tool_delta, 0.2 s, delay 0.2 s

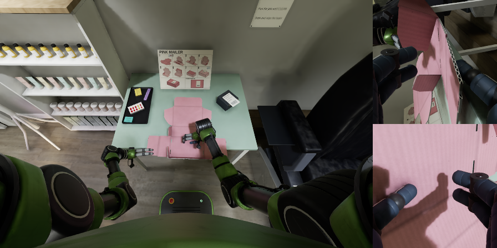R 12 901 384, -61 79 3, -79 -61 2, 40, tips 0 -29 145, 12 28 147, -12 28 147. L -227 903 308, 97 18 14, -20 96 18, 40, tips 0 30 145, 12 -28 146, -12 -28 146. Base. Head 0 60. Camera 936, 0 87 50, 100 0 0

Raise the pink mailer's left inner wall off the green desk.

R504493506499500501523t500477502i500500500m500500500 L489444508491502500499t500500500i500499500m500500500 B500500500
